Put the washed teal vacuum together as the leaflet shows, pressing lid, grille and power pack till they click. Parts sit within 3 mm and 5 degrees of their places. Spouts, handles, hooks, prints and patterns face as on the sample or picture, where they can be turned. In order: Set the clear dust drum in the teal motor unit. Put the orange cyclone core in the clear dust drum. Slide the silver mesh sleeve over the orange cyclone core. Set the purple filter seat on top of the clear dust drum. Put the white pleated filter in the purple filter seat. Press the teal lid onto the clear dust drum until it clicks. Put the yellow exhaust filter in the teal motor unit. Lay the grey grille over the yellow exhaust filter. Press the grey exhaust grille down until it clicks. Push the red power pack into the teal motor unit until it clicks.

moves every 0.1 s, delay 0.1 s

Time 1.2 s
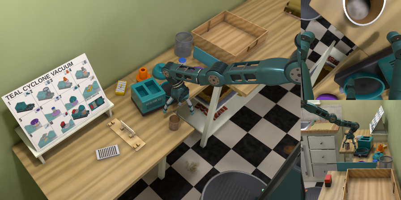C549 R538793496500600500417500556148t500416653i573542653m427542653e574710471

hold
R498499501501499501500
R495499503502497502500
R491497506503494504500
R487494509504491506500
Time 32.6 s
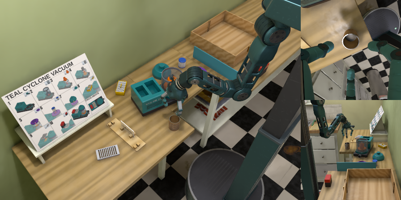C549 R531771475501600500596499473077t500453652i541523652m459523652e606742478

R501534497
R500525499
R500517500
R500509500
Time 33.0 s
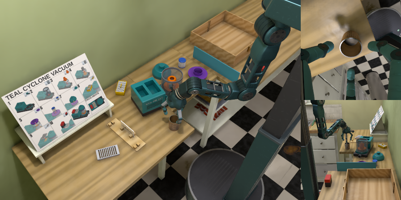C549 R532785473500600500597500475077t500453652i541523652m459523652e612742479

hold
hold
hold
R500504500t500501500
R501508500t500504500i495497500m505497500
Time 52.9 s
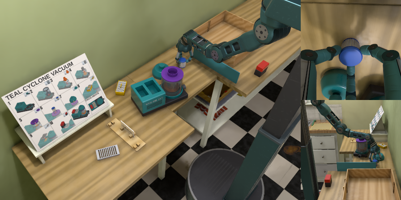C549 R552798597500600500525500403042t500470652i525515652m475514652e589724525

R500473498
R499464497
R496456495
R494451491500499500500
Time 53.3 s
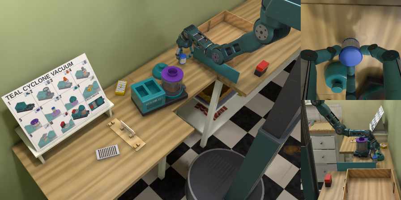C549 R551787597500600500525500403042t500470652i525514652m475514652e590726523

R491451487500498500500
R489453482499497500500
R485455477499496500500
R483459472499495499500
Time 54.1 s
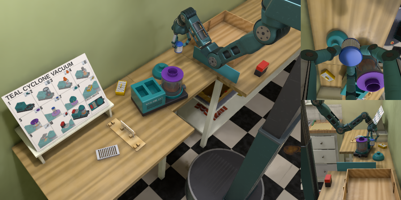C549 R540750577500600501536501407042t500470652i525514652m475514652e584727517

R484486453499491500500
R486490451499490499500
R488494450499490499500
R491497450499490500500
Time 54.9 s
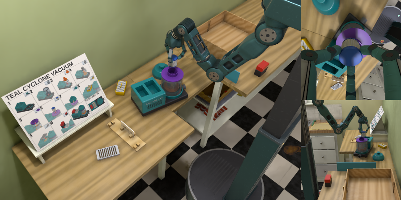C549 R530744537500600501560501420042t500470652i525514652m475514652e582733499

R500507494
hold
hold
hold
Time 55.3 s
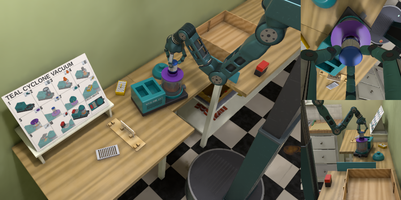C549 R530746532500600500562500422042t500470652i525514652m475514652e584734496

R500502500
R500504499
R500506499
R500507500
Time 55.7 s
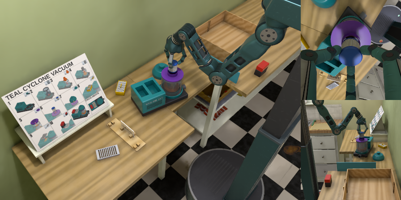C549 R530747532500600500562500422042t500470652i525514652m475514652e584734496

R500508500
R500508500
R500511500
R501514500
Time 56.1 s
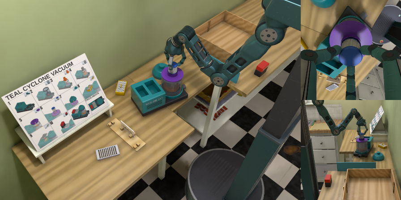C549 R530750532500600500562500422042t500470652i525514652m475514652e586735495

R500515500
R500514500
R500513500
R500511500
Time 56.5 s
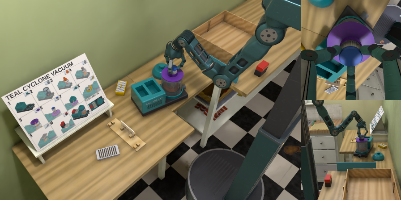C549 R530756532500600500562500422042t500470652i525514652m475514652e589737494

R500509500
R500510500
hold
hold
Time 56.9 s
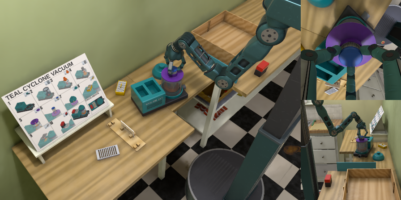C549 R530758532499600501562501422041t500470652i525514651m475514652e590737493

R500507500t500512496i486492494m515491494
R500504500t500504499i495497499m505497499
R500501500t500499500i500500501m500500501
R500499500t500499500i501500500m499500500
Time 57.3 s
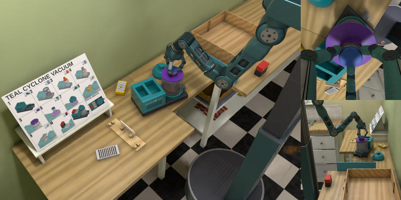C549 R530758532499600500562501422042t500470652i525515651m475515652e590737493

R500499500t500498500i501501500m499501500
Rt500498500i502501499m498501499
Rt500495500i505503500m495503500
Rt500495500i505503500m494503500
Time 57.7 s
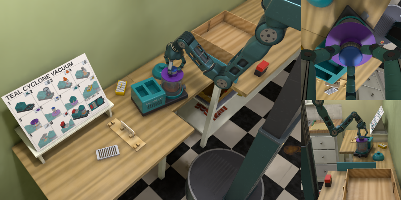C549 R530758532500600500562500422047t500467652i527516652m473516652e590737493

hold
R500499501
R500493501i502501501
R500485500
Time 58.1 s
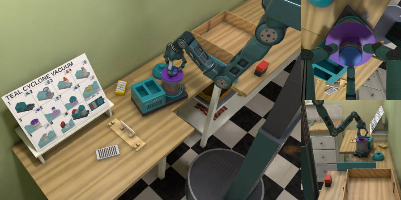C549 R530758532500600500562500422058t500462652i532518652m467519652e590737493

R499478502500499500500
R497474506t500501500i499499500m501499500
R493478516500501500500t500504500i494497499m505497499
R489485525500502500500t500501500i499499500m501499500
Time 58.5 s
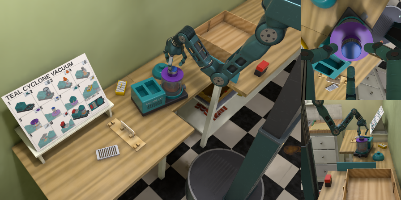C549 R530749534500600500563500422059t500462652i533519653m467519652e585735496

R486494536500503500500t500504499i494496498m506497499
R484501544500504500500t500499501i502501501m498501501
R486507548500504500500i502501501
R488512548500503500500t500498501i503502501
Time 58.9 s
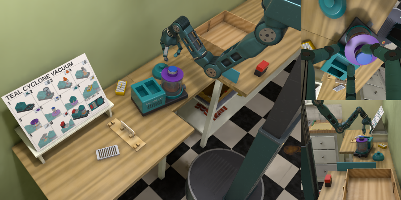C549 R524746548500600500559500420051t500465652i529517652m471517652e578729505

R491520546501503500500
R493527542501503501500
R495534537
R496539532
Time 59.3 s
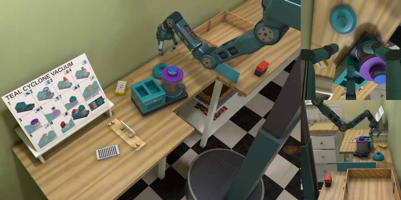C549 R520754568501600499556499417056t500463653i532518653m468518653e575723515

R497545524
R498547517
R499545510501499500500
R500540505501498501500
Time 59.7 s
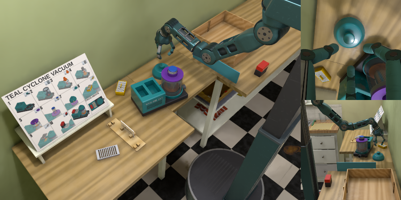C549 R518772579500600499555499417057t500463653i532518653m468518653e575720519

R500530502501498501500
R500520501
R500509500
hold
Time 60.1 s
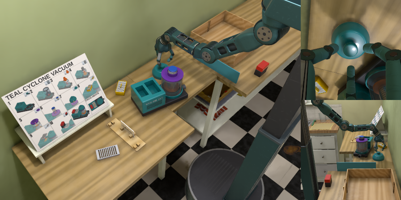C549 R518785581500600500557500418057t500463653i532518653m468518653e575720520

R500501499
hold
Rt500504500i497498500m503498500
R499505498t500503499i496498499m503498499
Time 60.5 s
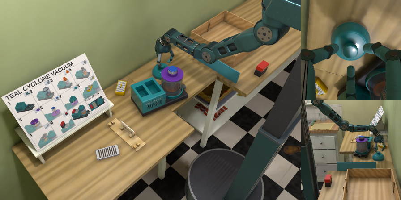C549 R518786581500600500557500418057t500463653i532518653m468518653e575720520

R498510497t500510497i488493496m512493496
R498513497t500501500i499500500m501500500
R499513499500499500500t500506499i494496499m506496499
R500511500t500499501i502501502m498501502
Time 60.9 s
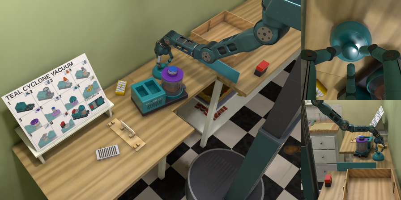C549 R518789580500600500557500418040t500471651i524514651m476514651e575719520

R500508501t500503501i498499501m502499501
R500505500t500502501i498499501m502499501
R500503500t500504500i496498500m504498500
Rt500505500i496498500m504498500
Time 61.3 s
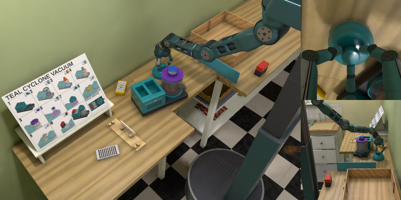C549 R518793580500600500558500418038t500472652i524514652m476514652e574718521

Rt500500501i501500500m504498500
Rt500504499i494497498m505497498
Rt500511495i485491493m514492493
R500499500t500514493i481489491m517490491
R500493500t500513494i483490491m516491492
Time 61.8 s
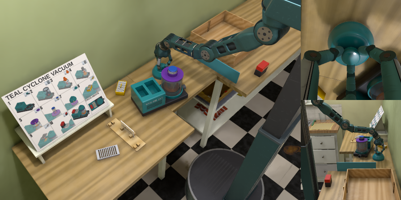C549 R518794580500600500558500418032t500475652i522512652m479512652e574718521

R500484500500501500500
R501473499i483490492
R501463498500502500500t500514494i482490491m517491491
R500454497500502500500t500516493i480488489m519489490
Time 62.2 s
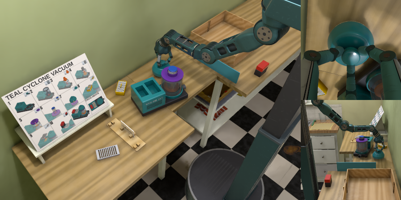C549 R518785579500600500557500418032t500475652i521512652m480512652e575720520

R500450494500502500500t500517492i478487488m521488488
R501449490t500518492i477486487m522487488
R501450487499501499500
R501451483
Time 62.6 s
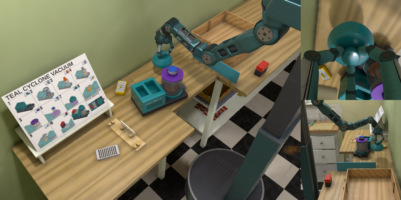C549 R518764576499600501555501416031t500476652i521512652m480512651e576722518

R502452478
R504456472500499500500
R505461466500498500500
R508467461499497499500
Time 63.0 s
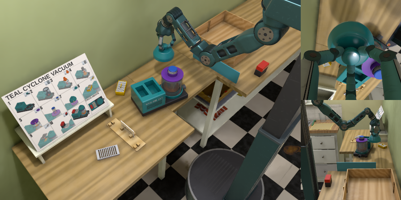C549 R519744566499600501555501416031t500476652i521512652m480512651e573721516

R510474457499497499500
R513482453499496499500
R515490452499496499500
R516497457500496499500
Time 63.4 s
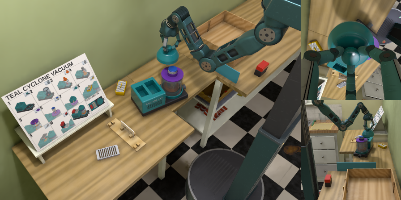C549 R524734547499600500559501419031t500476652i521512652m480512651e573724509

R515503464500496499500
R511508475
R506510487499499500500
R502507495
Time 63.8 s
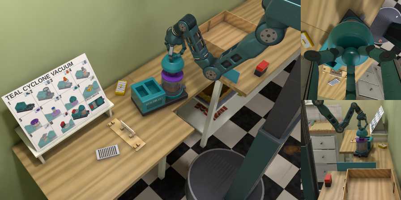C549 R530736533500600501563501422031t500476652i521512652m480512651e577730501

R500503499
hold
hold
R500503500500500499500t500522489i473483483m526486484
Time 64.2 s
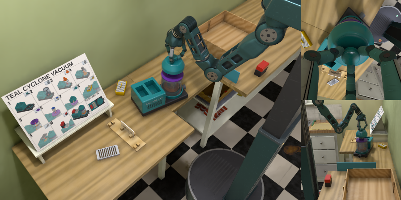C549 R530737533500600500563500422031t500476652i521512652m480512651e578731499

R500507500t500528484i466479475m533481476
R500510500t500529483i465478473m534481475
R500512500i464478473m534481475
R500514500i465478473
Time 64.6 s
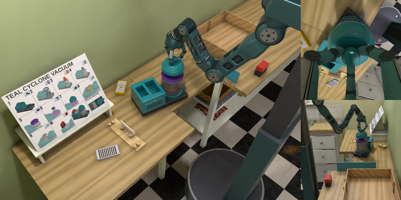C549 R530741533501600500563500422030t500476651i521512652m480511651e580732499

R500514499i465478473m534481475
R500514499i465478473
R500513500i465478473
R500510500i465478473m534481475
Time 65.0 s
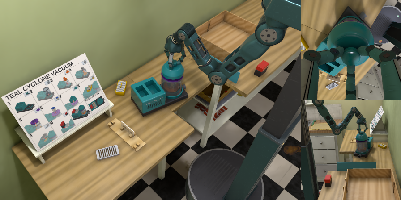C549 R530747532501600500563499422030t500476651i521512651m480511651e583734497

R501507500i465478473m534481475
R500506500i465478473m534481475
R500506500i465478474
R500510500i465478474
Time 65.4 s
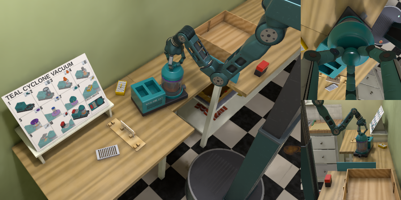C549 R530750532500600500563500422030t500476651i521512651m480511651e585735496

R500513500i465478474m534481476
R500516500
R500519500
R500519500
